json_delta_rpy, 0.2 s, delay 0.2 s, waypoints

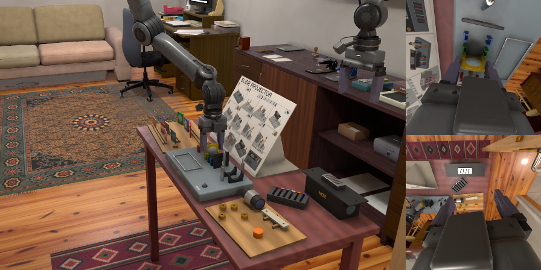R 417 -487 386, 0 0 -100, 0 -100 0, 94. L 243 -25 82, 0 0 -100, -99 17 0, 56. Base. Camera -540 -1175 718, 50 77 -39, 84 -54 1

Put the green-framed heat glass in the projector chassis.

{"right": {"position": {"x": -0.1, "y": -0.3, "z": -0.2}}, "left": {"position": {"x": -0.1, "y": 0.1, "z": 10.9}, "rotation": {"roll": 0.0, "pitch": -0.7, "yaw": 0.0}}, "base": {"forward": 0.0, "left": 0.4, "turn_left": 0.0}}
